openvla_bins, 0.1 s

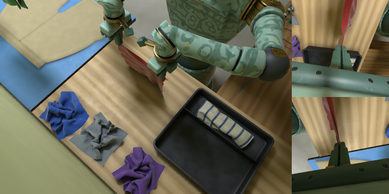R -104 -215 876, 0 41 91, -65 69 -32, 2. L 58 -82 820, 0 40 91, 71 -64 28, 2. Base. Camera 933, 1 -41 -91

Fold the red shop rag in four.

121 138 129 128 128 128 0 121 138 129 127 128 129 0 128 128 128
